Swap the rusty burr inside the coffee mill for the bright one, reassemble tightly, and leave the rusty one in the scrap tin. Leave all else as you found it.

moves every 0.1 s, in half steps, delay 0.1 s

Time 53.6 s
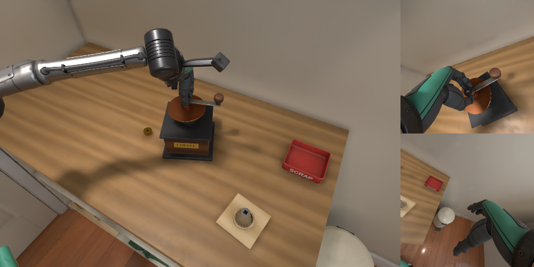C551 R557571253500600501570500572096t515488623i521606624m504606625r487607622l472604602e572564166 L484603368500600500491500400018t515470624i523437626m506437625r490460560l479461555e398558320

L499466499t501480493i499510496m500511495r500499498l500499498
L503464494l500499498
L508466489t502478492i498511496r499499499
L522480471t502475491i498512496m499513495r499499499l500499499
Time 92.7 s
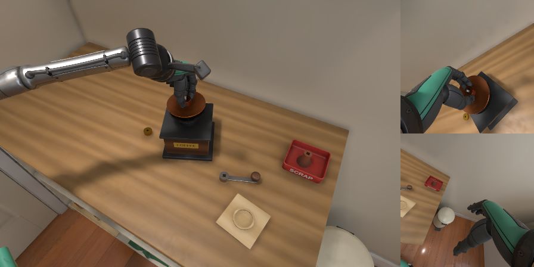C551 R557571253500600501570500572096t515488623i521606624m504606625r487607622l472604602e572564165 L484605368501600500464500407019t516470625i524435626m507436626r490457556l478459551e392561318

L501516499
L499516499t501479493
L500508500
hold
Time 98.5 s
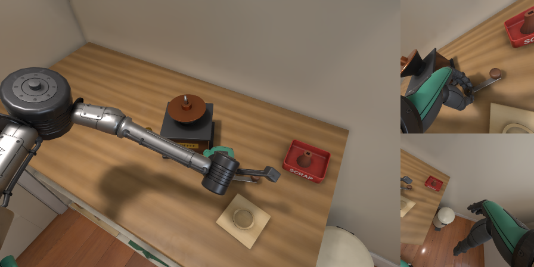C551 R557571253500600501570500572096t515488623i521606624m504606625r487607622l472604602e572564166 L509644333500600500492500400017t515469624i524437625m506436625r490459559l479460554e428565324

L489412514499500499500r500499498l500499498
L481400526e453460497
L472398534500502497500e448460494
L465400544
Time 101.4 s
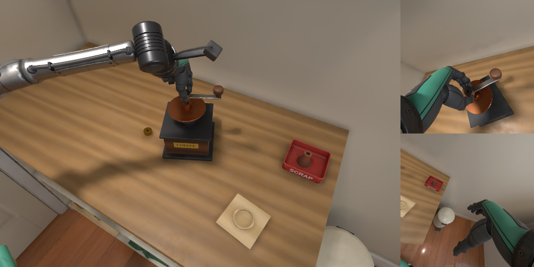C551 R557571253500600501570500572096t515488623i521606624m504606625r487607622l472604602e572564166 L484600367509600501495501400017t515469624i524437625m506437625r490458556l478459551e395558319

L499518499
L499516499
L501514499
L501508499
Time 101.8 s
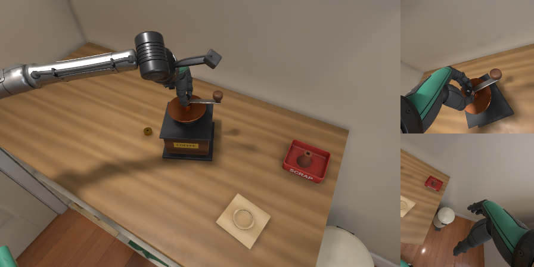C551 R557571253500600501570500572096t515488623i521606624m504606625r487607622l472604602e572564166 L484604368509600501495501400017t515469624i524437625m506436625r490457556l478459551e395560319

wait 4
Lt501485495i498508497m500508497
L499502499500498500500t500501500i500501500m500501500
Li500499500m500499500
Lt500501500i500498500m500498500
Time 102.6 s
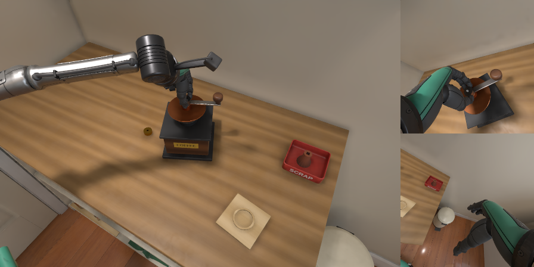C551 R557571253500600501570500572096t515488623i521606624m504606625r487607622l472604602e572564166 L484604368509600501495501400018t514470624i524437625m506436625r490457556l478459551e395560319

L500500497t500501500i500498500m500498500
L500494500t500502500i500498500m500498500
L500480500t500509500i500492500m500492500r500500503l500500502
L500464500t500512501i499487500m500487500r500501504l500501503
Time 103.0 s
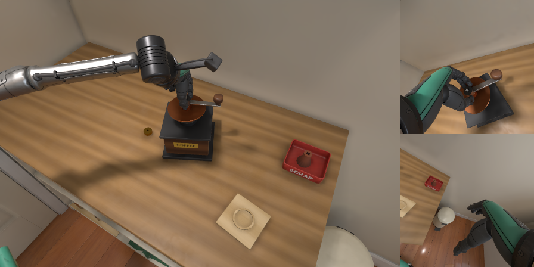C551 R557571253500600501570500572096t515488623i521606624m504606625r487607622l472604602e572564166 L484604367509600501496501400024t514472624i525434625m506433625r490457556l478459551e395560319

L499458499t501510500i499490500m500491500r501503505l501502506e500486497
L493464502500502500500r500502505e496488496
L475480506500504500500r500500504l500500503e480498492
L453500511500508503500r500499503l500500502
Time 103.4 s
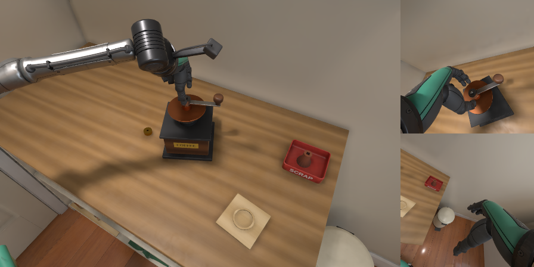C551 R557571253500600501570500572096t515488623i521606624m504606625r487607622l472604602e572564166 L484597367509600501495501400046t515483624i524423625m506422625r490460562l478460556e395558319

L430524518500514503500r500500502l500500502
L415546521501520504500r500500502l501501502
L411562523500524506500
L417572520500528506500r500501501
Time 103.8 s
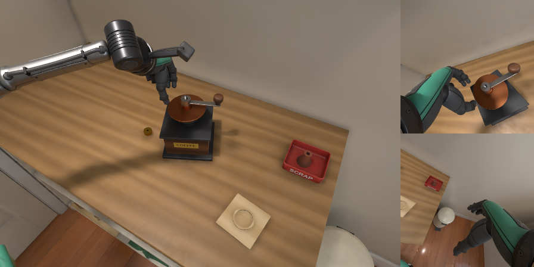C551 R557571253500600501570500572096t515488623i521606624m504606625r487607622l472604602e572564165 L471601371507600501486502401046t515484624i524423625m506422625r490459565l478461559e384563315

L427582518500528506500
L435590515500526506500
L449596512500524506500
L463596509501522504500
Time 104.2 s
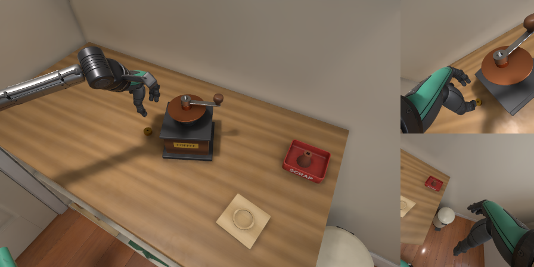C551 R557571253500600501570500572096t515488623i521606624m504606625r487607622l472604602e571564165 L455617375503600500467501405046t515484624i524423625m506422625r490460566l479461559e372571307

L477586506500518503500
L489570503501512501500
L496548501
L499530499500502500500
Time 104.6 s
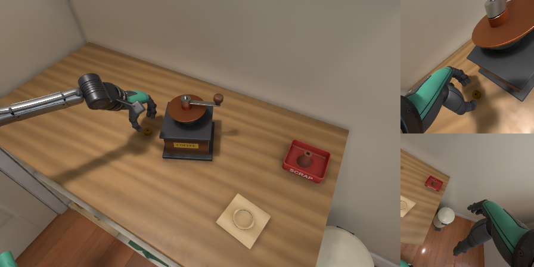C551 R557571253500600501570500572096t515488623i521606624m504606625r487607622l472604602e572564165 L449635376500600500455500411046t515484624i524423625m506422625r490460566l479461559e370574305

hold
L500504500
hold
hold
hold
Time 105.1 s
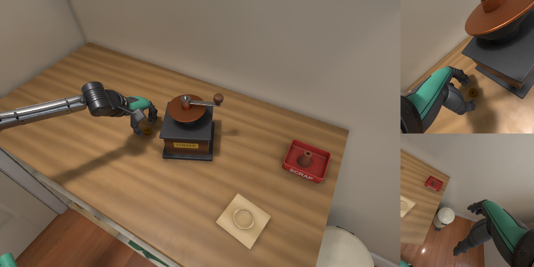C551 R557571253500600501570500572096t515488623i521606624m504606625r487607622l472604602e572564165 L449639376500600500454500411046t515484624i524423625m506422625r490460566l479461559e370574305

L500506500t500495500i500506500m500506500
L501514501t500489500i500511500m500511500
L500522503t500489500i500512500m500512500
L500524503t500490500i500511500m500511500
L500522500t500496500i500506500m500505500
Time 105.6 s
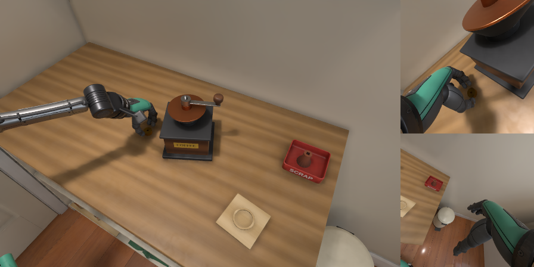C551 R557571253500600501570500572096t515488623i521606624m504606625r487607622l472604602e572564165 L449643377500600500454500411025t515474624i524434626m506433625r490460566l479461559e371574306

L500514500t500501500i500501500m500501500
L499510499t500493498i499504498m500503498r500499499l500500499
Lt501483495i499508497m499508496r500500497l500500498
Lt502476492i498511496m499511495l501500497
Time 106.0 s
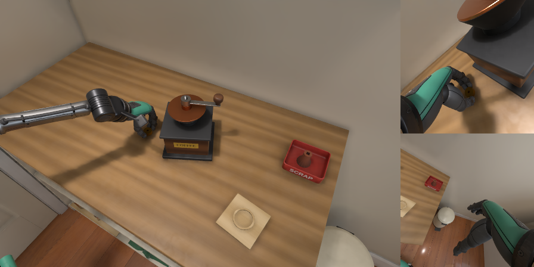C551 R557571253500600501570500572096t515488623i521606624m504606625r487607622l472604602e572564165 L449645377500600500454500411022t515473624i524436625m506436625r490460566l479461559e371574306

Lt502478493r500500497
Lt502478493i498511497r500500497l501499497
Lr500500497
Lr500500497l500500498
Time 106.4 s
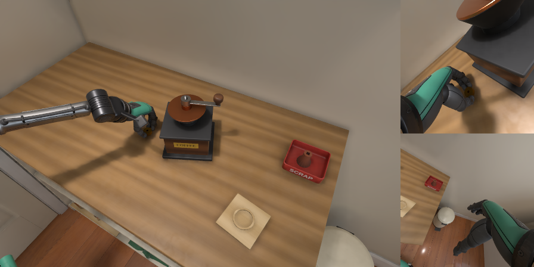C551 R557571253500600501570500572096t515488623i521606624m504606625r487607622l472604602e572564165 L449645376500600500454500411019t515471624i523437625m505437624r490460562l479461556e371574306

Lr500500497l500500498
hold
L500498500
L500492500r500499498l500499498
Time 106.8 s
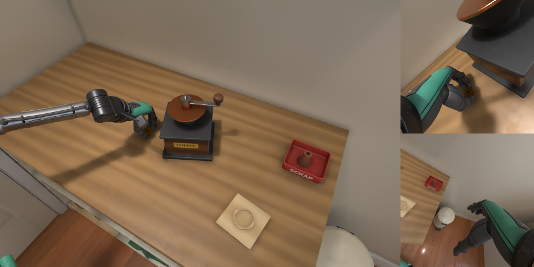C551 R557571253500600501570500572096t515488623i521606624m504606625r487607622l472604602e572564165 L449645376500600500454500411019t515471624i523437625m505437624r490460559l479460553e371574306

L500478500500494500500
L503462500500486500500
L504438499500468500500i498512496r499499499l500499499
L508420497500450500500
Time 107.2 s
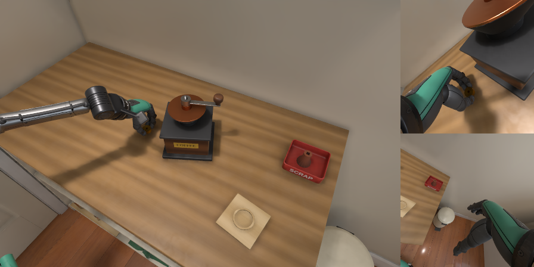C551 R557571253500600501570500572096t515488623i521606624m504606625r487607622l472604602e572564165 L449641377500600500459500409019t515471624i523437625m505437624r490459557l478459551e371573306

L514412497501436501500
L518416495501430501500m500510497r500498500
Re501500501 L524420495500428500500e556466540
L527426495500426500500e566458544
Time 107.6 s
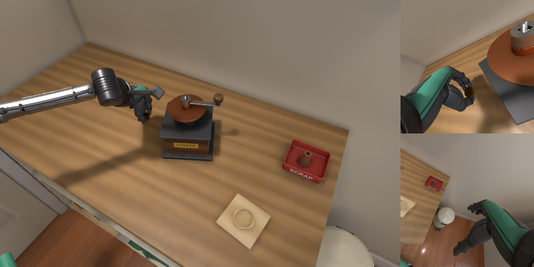C551 R557571253500600501570500572096t515488623i521606624m504606625r487607622l472604602e572564165 L451625376500600500498500400019t515471624i523437625m505437625r490458556l478459551e375571309

L528428494501426501500e578452543
L531434491499426501500e588452538
L537434491499428501500
L541438489499428501500
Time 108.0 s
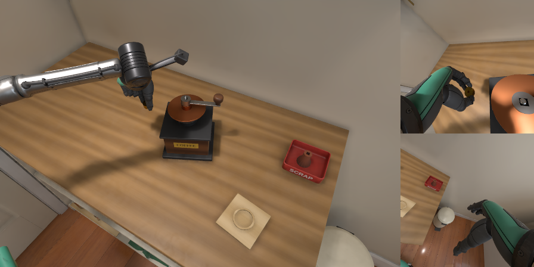C551 R557571253500600501570499572096t515488623i521606624m504606625r487607622l472604602e572564166 L457611375501600500548500412019t515471624i523437625m505437625r490457556l478459551e390562317

L547442489500428500500
L551444488500428500500e610448510
L556448485499428501500e620430494
L561446483500430503500e627420475
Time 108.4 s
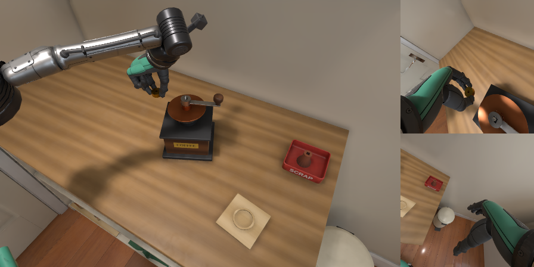C551 R557571253500600501570500572096t515488623i521606624m504606625r487607622l472604602e572564166 L466600372501600500585499447019t515471624i523437625m505437625r490457556l478459551e410554322

L562454485500436503500e632434464
L561458486500444500500e625450454
L551474488501458499500e605474460
L541486489501474499500e577492469
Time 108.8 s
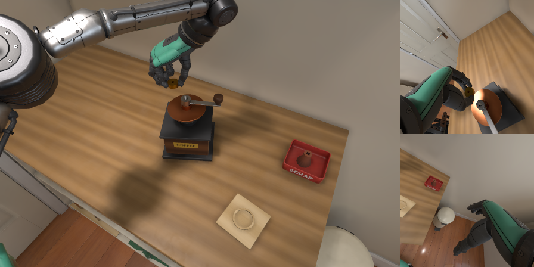C551 R557571253500600501570500572096t515488623i521606624m504606625r487607622l472604602e572564166 L480590369499600500600501494019t515471624i523437625m505437625r490457556l478459551e442539313

L523504494501486499500e542504488
L510512498
L500514500
hold
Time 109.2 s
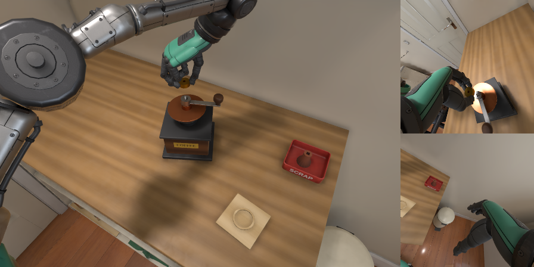C551 R557571253500600501570500572096t515488623i521606624m504606625r487607622l472604602e572564166 L484590368500600501600500503019t515471624i523437625m505437625r490457556l478459551e447540312

hold
Lt501478493r500500499
hold
hold
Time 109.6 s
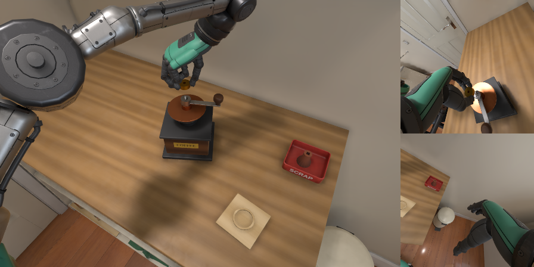C551 R557571253500600501570500572096t515488623i521606624m504606625r487607622l472604602e572564166 L484591368500600501600500503019t515471624i523437625m505437625r490457556l478459551e447540312

L499512501499500501500
L499524501e500518511
L500530500499500504500e497524511
L497526500
